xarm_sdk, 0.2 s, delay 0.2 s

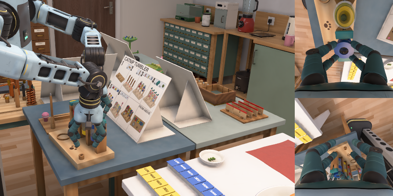R 332 -341 171, -10 19 -98, -100 -1 10, 36, tips 18 -26 131, 19 26 131, -19 26 131, -19 -26 131. L 361 -141 163, 0 0 -100, 89 45 -1, 29, tips 20 22 130, 19 -23 130, -19 -20 129, -19 21 130. Base. Camera 361 -1252 661, 16 92 -36, 99 -16 4
right.set_servo_cartesian([332.0, -340.6, 170.8, 174.3, 10.9, -90.4])
right.set_gripper_position(277)
right.move_thumb(18.2, -26.3, 130.8)
right.move_index(18.6, 26.3, 131.1)
right.move_middle(-18.6, 25.6, 131.1)
right.move_ring(-18.6, -25.6, 130.5)
left.set_servo_cartesian([361.0, -141.3, 163.5, -179.7, 0.1, 116.9])
left.set_gripper_position(221)
left.move_thumb(20.1, 22.1, 129.5)
left.move_index(18.6, -23.2, 130.4)
left.move_middle(-18.6, -20.1, 129.5)
left.move_ring(-18.6, 20.8, 129.9)
base.move(0.0, 0.0, 0.0)

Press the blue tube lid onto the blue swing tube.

right.set_servo_cartesian([332.1, -340.8, 170.6, 174.3, 10.9, -90.4])
right.set_gripper_position(276)
right.move_thumb(18.2, -26.6, 130.8)
right.move_index(18.6, 26.4, 131.0)
right.move_middle(-18.6, 25.8, 130.9)
right.move_ring(-18.6, -25.2, 130.6)
left.set_servo_cartesian([360.8, -141.0, 159.1, -179.7, 0.1, 116.9])
left.set_gripper_position(275)
left.move_thumb(20.0, 26.7, 129.8)
left.move_index(18.6, -27.8, 130.9)
left.move_middle(-18.6, -24.7, 129.9)
left.move_ring(-18.6, 25.5, 130.0)
base.move(0.0, 0.1, 0.0)
